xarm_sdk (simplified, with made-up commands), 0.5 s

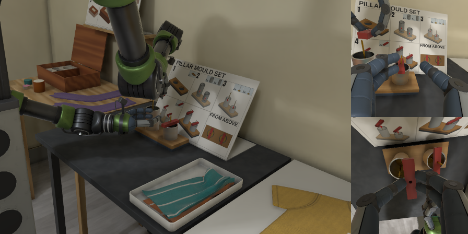R 535 151 980, -1 -5 -100, -1 -100 5, 13, tips 0 -13 143, 12 16 145, -12 16 146. L 441 61 940, 99 -13 -1, -13 -99 3, 35, tips 0 27 145, 12 -25 147, -12 -25 147. Base. Camera -279 -756 1394, 66 65 -39, 71 -70 5
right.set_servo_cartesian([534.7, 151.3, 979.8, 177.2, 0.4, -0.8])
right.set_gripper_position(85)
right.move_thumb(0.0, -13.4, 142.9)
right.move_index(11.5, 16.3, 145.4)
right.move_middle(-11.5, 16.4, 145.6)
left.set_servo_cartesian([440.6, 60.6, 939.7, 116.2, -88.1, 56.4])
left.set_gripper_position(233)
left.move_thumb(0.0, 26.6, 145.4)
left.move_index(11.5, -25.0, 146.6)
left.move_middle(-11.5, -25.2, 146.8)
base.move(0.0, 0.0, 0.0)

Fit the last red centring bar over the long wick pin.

right.set_servo_cartesian([535.0, 157.4, 976.2, 177.5, 0.3, -0.7])
right.set_gripper_position(0)
right.move_thumb(0.0, -0.5, 137.6)
right.move_index(11.5, 4.5, 141.3)
right.move_middle(-11.5, 4.6, 141.5)
left.set_servo_cartesian([440.6, 60.3, 939.8, 117.7, -88.2, 54.8])
left.set_gripper_position(237)
left.move_thumb(0.0, 26.9, 145.2)
left.move_index(11.5, -26.0, 146.4)
left.move_middle(-11.5, -24.7, 146.7)
